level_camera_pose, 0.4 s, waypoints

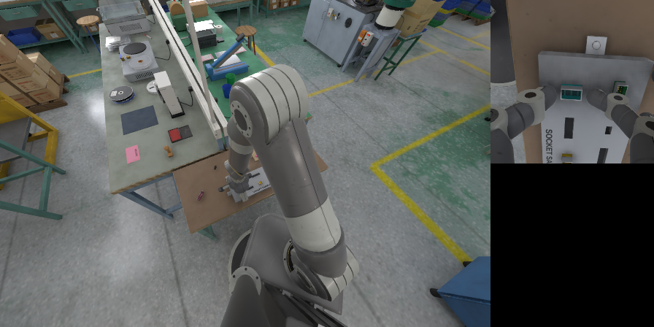R -30 838 311, 0 100 0, -44 0 90, 33, tips 0 -30 175, 30 95 176, 0 27 178, -30 95 176. Base. Head 20 60. Camera 884, 0 87 50, 100 0 0
R492709328500600500456500590033t500500500i500500500m500500500r500500500 B500500500 E500500

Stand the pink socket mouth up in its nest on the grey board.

R480704327500600500441500581033t500500501i500525485m500501500r500522487
